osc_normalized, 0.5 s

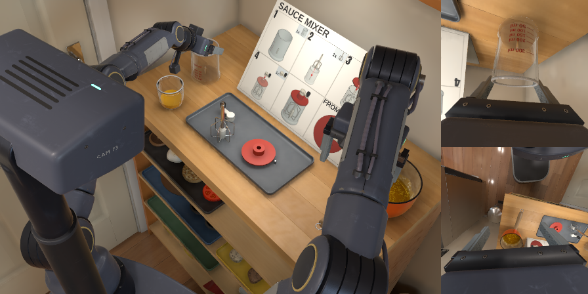R 404 -245 370, 0 0 -100, 0 100 0, 110. L 824 352 114, 77 -4 -64, 5 100 0, 87. Base. Camera -186 -328 1065, 55 34 -76, 53 -85 0

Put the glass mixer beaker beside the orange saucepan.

[0.000, 0.000, 0.000, 0.000, 0.000, 0.000, -1.00, -0.002, 0.006, -0.001, 0.000, 0.000, 0.000, -1.00, 0.000, 0.000, 0.000]
